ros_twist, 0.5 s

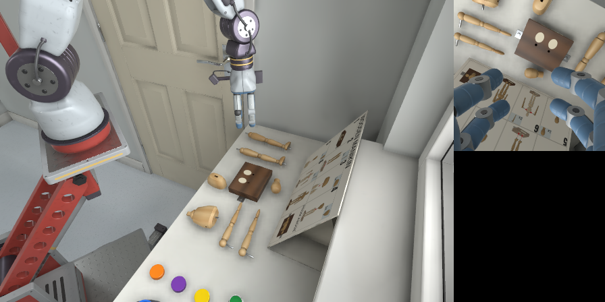R 608 -185 294, -4 -14 -99, 52 84 -14, 47, tips 18 -33 147, 18 30 147, -18 30 147, -18 -29 147. Base. Camera 256 -751 774, 33 66 -67, 86 -50 -7

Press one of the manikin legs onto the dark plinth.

twist: {linear: {x: 0.095, y: 0.121, z: -0.186}, angular: {x: -0.03, y: -0.15, z: -0.40}}
gripper: {position: 0.041}
thumb: {thumb_x: 0.000, thumb_y: 0.002, thumb_z: 0.000}
index: {index_x: 0.000, index_y: 0.001, index_z: -0.001}
middle: {middle_x: 0.000, middle_y: 0.001, middle_z: -0.001}
ring: {ring_x: 0.000, ring_y: -0.001, ring_z: -0.001}
cmd_vel: {linear: {x: 0.000, y: 0.000}, angular: {z: 0.000}}
